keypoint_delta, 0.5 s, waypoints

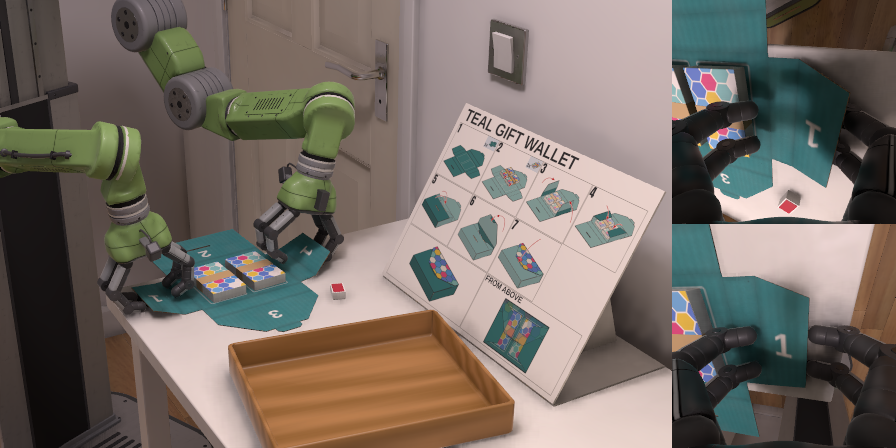R -282 745 1397, 15 98 9, -85 17 -50, 42, tips 18 -30 131, 18 28 130, -18 28 130, -18 -30 131. L -78 738 1518, -25 96 -15, 82 29 49, 43, tips 18 29 131, 18 -30 131, -18 -30 130, -18 30 131. Base. Camera 747, 0 41 91, 100 1 0

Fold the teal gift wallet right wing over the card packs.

R505501501506497504499500499t500500500i500505501m500505501r500500500 L499499500501498500509504503t500500500i500500500m500501501r500500500 B500500500
